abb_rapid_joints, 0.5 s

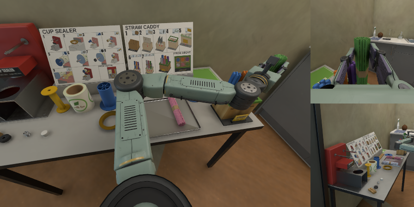R joints -7 96 85 121 -4 -53 89, 591 -545 304, 49 -87 6, -87 -49 0, 40. Torso joints 569. Base. Camera 236 -14 550, 69 -12 -72, -17 -98 0
MoveAbsJ [-7.4,96.2,85.2,121.0,-4.2,-53.3,88.5], vmax, fine, tool0;
g_MoveTo 40.4;
Set_torso [569.0];
Set_base [0.0,0.0,0.0];

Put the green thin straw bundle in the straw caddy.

MoveAbsJ [-6.9,90.4,90.2,121.1,3.4,-53.5,87.4], vmax, fine, tool0;
g_MoveTo 38.5;
Set_base [0.0,0.2,0.0];
